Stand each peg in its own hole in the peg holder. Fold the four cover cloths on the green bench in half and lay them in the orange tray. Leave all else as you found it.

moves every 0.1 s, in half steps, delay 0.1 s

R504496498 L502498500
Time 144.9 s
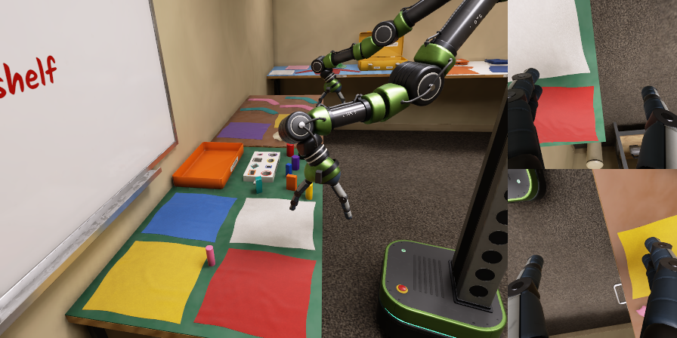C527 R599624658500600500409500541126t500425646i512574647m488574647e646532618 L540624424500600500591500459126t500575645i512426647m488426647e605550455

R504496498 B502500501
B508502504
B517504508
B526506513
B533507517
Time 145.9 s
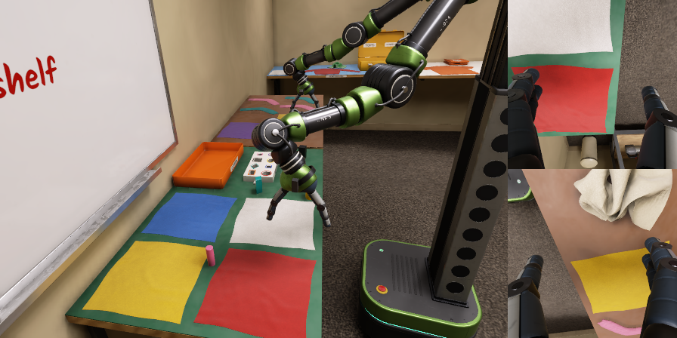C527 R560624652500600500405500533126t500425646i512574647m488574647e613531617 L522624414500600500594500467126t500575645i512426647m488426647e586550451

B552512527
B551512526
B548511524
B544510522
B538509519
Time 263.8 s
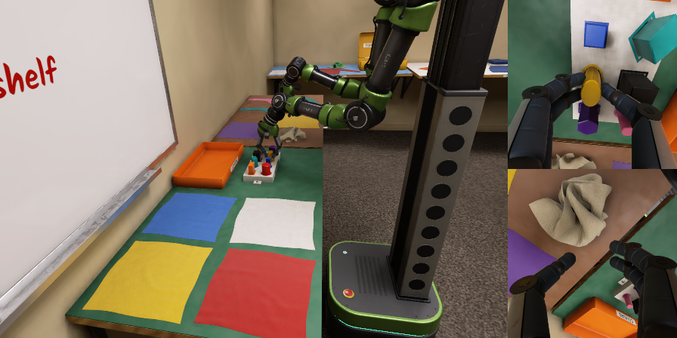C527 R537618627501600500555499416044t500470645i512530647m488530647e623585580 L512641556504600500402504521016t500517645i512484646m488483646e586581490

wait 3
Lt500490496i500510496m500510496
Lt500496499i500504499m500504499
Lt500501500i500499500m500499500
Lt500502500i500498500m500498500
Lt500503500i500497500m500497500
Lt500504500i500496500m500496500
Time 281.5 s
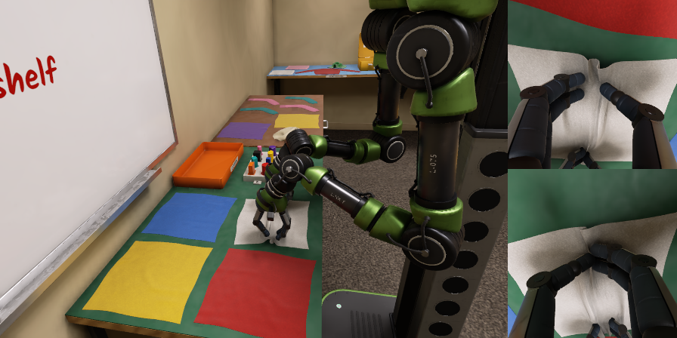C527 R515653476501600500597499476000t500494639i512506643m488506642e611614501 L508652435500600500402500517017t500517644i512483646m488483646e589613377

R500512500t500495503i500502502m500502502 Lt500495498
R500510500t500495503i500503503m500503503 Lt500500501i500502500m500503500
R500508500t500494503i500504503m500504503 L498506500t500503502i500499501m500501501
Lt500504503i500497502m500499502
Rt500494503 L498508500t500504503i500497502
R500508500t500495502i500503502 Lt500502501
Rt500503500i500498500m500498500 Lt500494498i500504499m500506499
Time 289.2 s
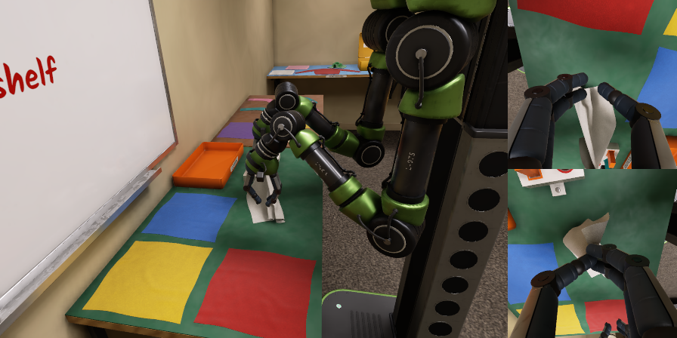C527 R507619492500600500597500476000t500497640i512501643m488503644e593615496 L502623437500600500402500517013t500516645i512486646m488486647e576615389

R536534498 L499508504t500503500i500497500m500497500
R536536498 L497510503
R536536498 L497508503t500503500i500497500m500497500
R536538496 L497508505
R538538496 L499508504t500502500i500497500m500497500
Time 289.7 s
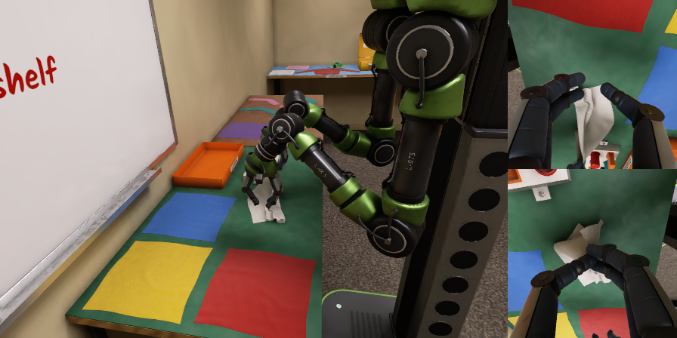C527 R514626492500600500597500476000t500497640i512501643m488503644e605615497 L501625438500600500402500517021t500520645i512482646m488482647e576615389

R538536496 L499508504t500502500
R538536496 L499510504t500503500i500497500m500497500
R536536496 L499510504
R536536496 L499510504t500503500i500497500m500497500
R536536496 L497508503
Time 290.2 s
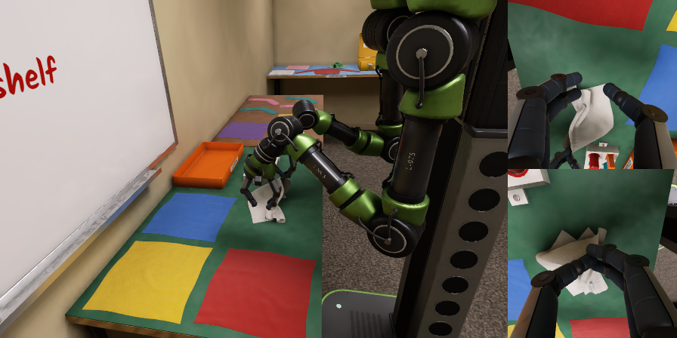C527 R521634491500600500597500476000t500497640i512501643m488503644e616613499 L501627439500600500402500517028t500523645i512478646m488478647e576615389

R538536498 L497508503t500502500i500497500m500497500
R538538498 L497508503t500502500
R536538498 L499508504t500503500i500497500m500497500
R536536496 L499508504t500502500
R534534497 L499508504t500502500i500498500m500498500
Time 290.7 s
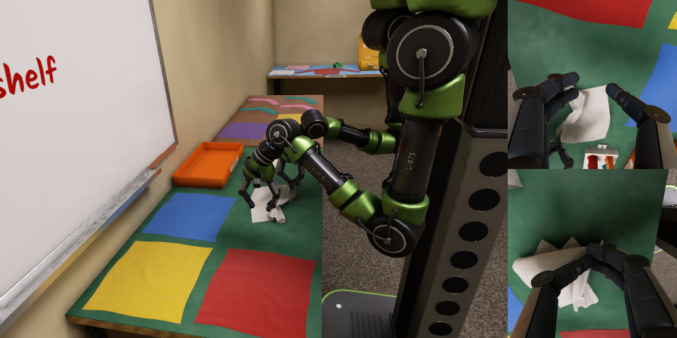C527 R529642491500600500597500476000t500497640i512501643m488503644e627611502 L500629440500600500402500517035t500527645i512475646m488475647e575615389

R532530497 L498508502t500502500i500498500m500498500
R526524496 L498506502
R518518498
R512510497
hold
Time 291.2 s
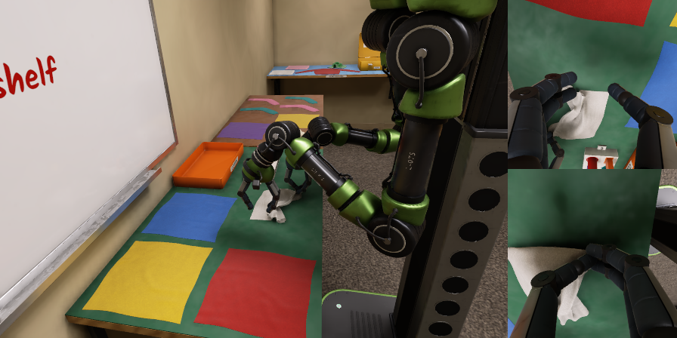C527 R534648490500600500597500476000t500497640i512501643m488503644e634608504 L499631441500600500402500517040t500529645i512472646m488472647e575615389

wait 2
Rt500514492m500486493
Rt500505497i500497498m500495497
Rt500491503i500510502m500508501
Rt500483505i500517503m500515502
Ri500516503m500515503
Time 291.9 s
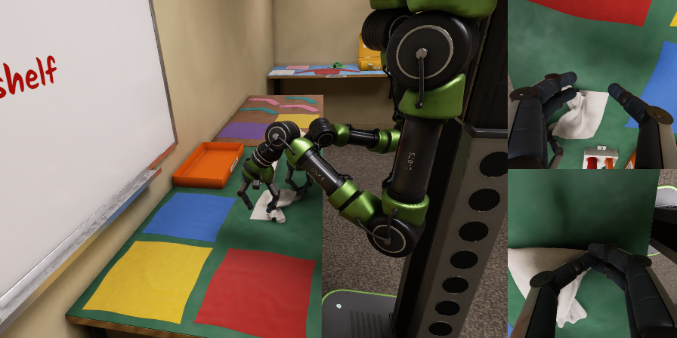C527 R535649490500600500597500476000t500494642i512505644m488506644e635608505 L499631441500600500402500517040t500529645i512472646m488472647e575615389

hold
hold
hold
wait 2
R502496500
R502494500
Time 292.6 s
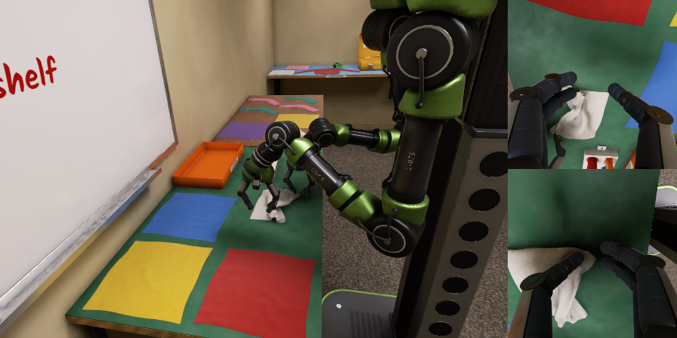C527 R535649490500600500597500476022t500480645i512519647m488519647e635608505 L499631441500600500402500517040t500529645i512472646m488472647e575615389

R504488499
R506482499
R506474499
R504470499t500499500i500501500m500501500
R498468498
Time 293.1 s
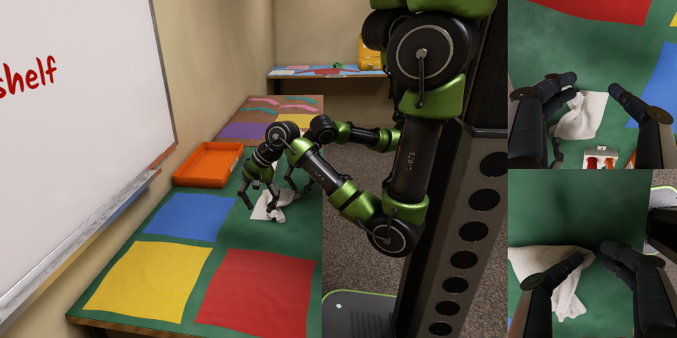C527 R536646490500600500597500476022t500480645i512519647m488519647e635608505 L499631441500600500402500517040t500529645i512472646m488472647e575615389

R487468497t500497500i500502500m500503500
R471466496i500502500
R454468498t500496500i500504500m500504500
R440466499
R432468498t500496500i500504500m500504500
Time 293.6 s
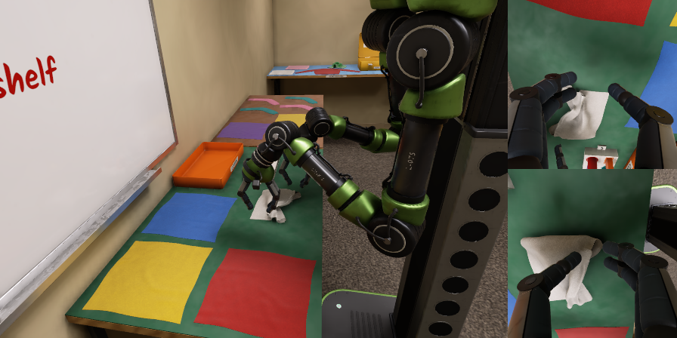C527 R530639490500600500597500476029t500476646i512522647m488522647e629610503 L499631441500600500402500517040t500529645i512472646m488472647e575615389

R428468499i500503500
R428468499t500497500i500504500m500504500
R434470498t500498500
R440472499t500498500
R455478500
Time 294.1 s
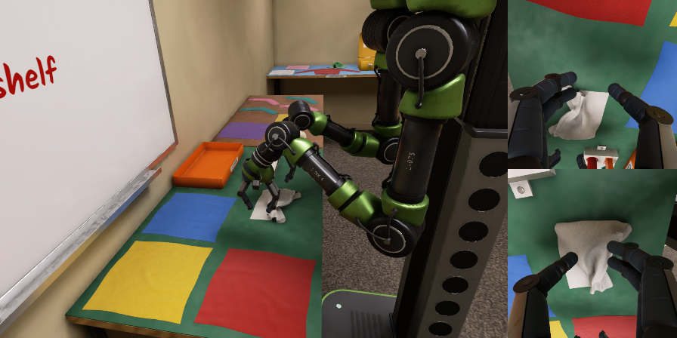C527 R516633489500600500597500476038t500472646i512527647m488527647e611614498 L499631441500600500402500517040t500529645i512472646m488472647e575615389

R469484499
hold
hold
R500498500
hold
hold
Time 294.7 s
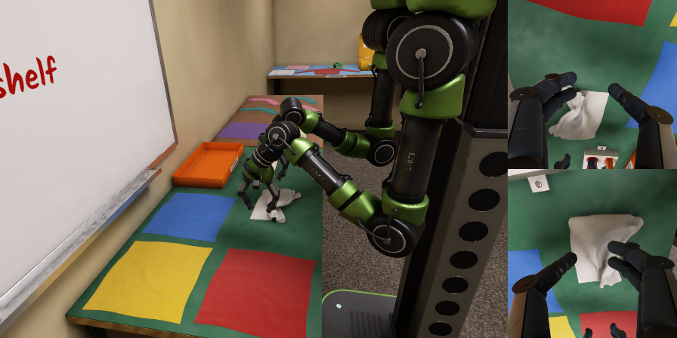C527 R510631489500600500597500476040t500471646i512528647m488528647e603615497 L499631441500600500402500517040t500529645i512472646m488472647e576615389

L501504506
R503498503498502500500 L501510514m500501500
R502498508 L500520529t500496499i500503499m500504499
R503500512498504500500t500501500i500499500m500499500 L498528539t500498500i500502500m500502500
R503500514500504500500 L499534549500502500500t500497499i500503499m500503499
R503500516500506500500 L498536556t500499500i500502500m500501500
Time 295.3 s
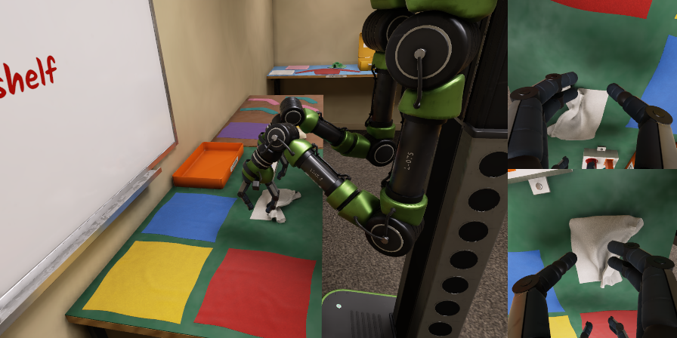C527 R510630490500600499597500475039t500471646i512528647m488528647e603615497 L499633445500600500402500517036t500527645i512474646m488474646e575615390

R503498516500506500500t500504499i500497499m500496499 L498538558t500497500m500503500
R503498516500506502500t500501500i500499500m500499500 L498538558t500499501i500501501m500501501
R503498516500506502500t500504499i500497499m500497499 L498538556500502500500t500497500i500502500m500503500
R503498516t500500501i500501500m500500501 L497538552t500500501i500501500m500501500
R503498516500506500500t500503500i500498500m500497500 L499536541i500501500
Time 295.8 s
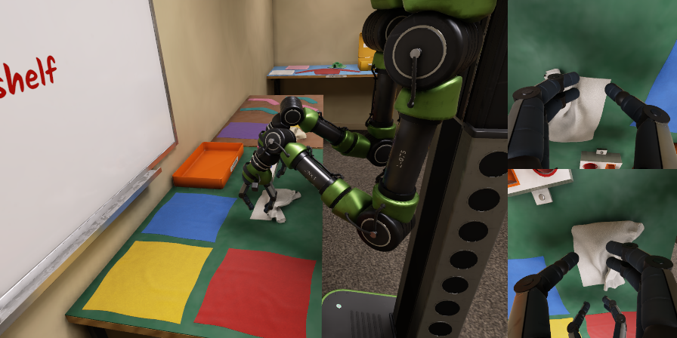C527 R511630494500600499596500471034t500474645i512525646m488525646e604615497 L498641456500600500402500518032t500525645i512476646m488476647e571614394

R503500514500506500500t500499500i500501500m500501500 L501532531m500499500
R501500514500506500500i500499501m500499500 L502526518
R501498514500506500500t500499500 L502524508
R503498516 L500520502
R503498514500504500500t500501500i500499500 L502520498
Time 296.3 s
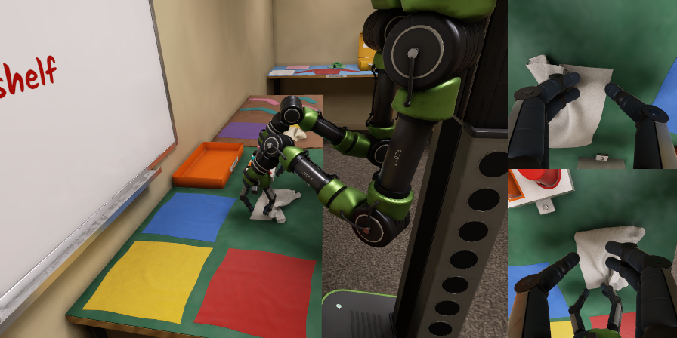C527 R511631497500600499594500467033t500474645i512525647m488524647e604615497 L498648463500600499402500519032t500525646i512477646m488476647e569614396

R503500512500504500500 L502516498
R502498508 L502512498
hold
R502498502
hold
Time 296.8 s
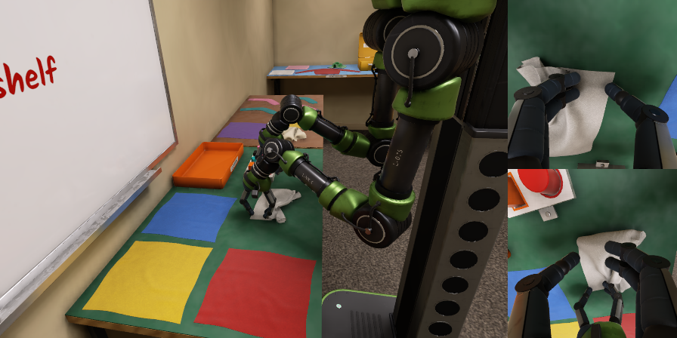C527 R511630499500600499594500465032t500475645i512524647m488524647e604615497 L498651463500600500402500519032t500525646i512477646m488476647e570614396

Lt500500499
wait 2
L502502500
L502504500
L502508500
L502510500
hold
L502508500t500497500i500503500m500503500
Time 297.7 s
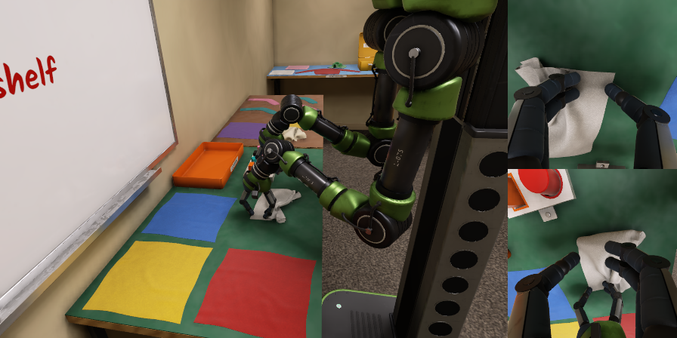C527 R511630499500600499594500465032t500475645i512524647m488524647e604615497 L498652463500600500402500519032t500525645i512477646m488476646e570614396

Lt500494499i500505499m500505499
Lt500493498i500506499m500506499
L502506500t500488496i500510497m500510497
Lt500486495i500512497m500513497
Lt500482493i500516495m500518495
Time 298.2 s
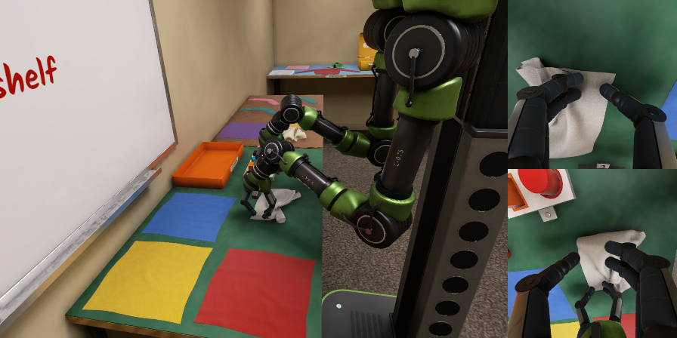C527 R511630500500600499594500465032t500475645i512524647m488524647e604615497 L498652463501600500402501519017t500516642i512483645m488480645e570614396

L500504498i500513496m500515496
L502498500t500511506i500493504m500493504
Lt500507505i500496503m500495503
Lt500499501i500502500m500501500
Lt500487495i500509497m500509497
